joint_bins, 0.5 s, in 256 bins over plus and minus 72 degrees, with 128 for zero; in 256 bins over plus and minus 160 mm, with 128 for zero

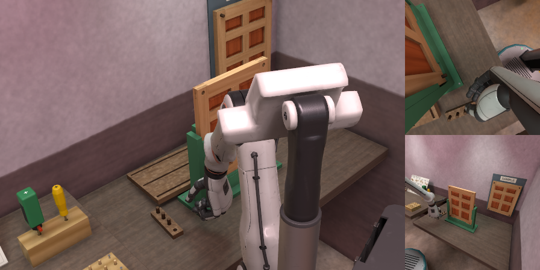R joints 45 15 123 7 37 99, 485 -324 107, 76 11 -64, -61 -21 -77, 14, tips 21 49 176, 34 84 178, 9 84 178, -14 57 94, -30 56 85. Torso joints 430. Base. Camera -240 603 1133, 49 -67 -55, -83 -56 -5

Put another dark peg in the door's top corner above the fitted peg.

104 140 106 74 163 161 26 128 128 128 128 128 128 128 128 128 128 128 128 128 128 128 128 128 128 128
